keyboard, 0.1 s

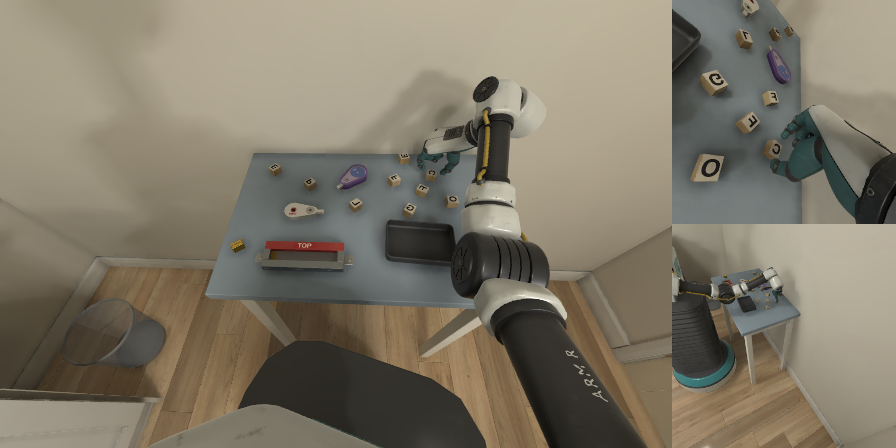R 240 485 512, 7 98 20, -93 -1 37, 22, tips 15 21 125, 15 72 125, 6 44 74, -10 40 66, -21 39 60. Base. Head 18 50. Camera 1362, -3 82 57, 100 3 0

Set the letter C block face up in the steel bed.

> f3 x1
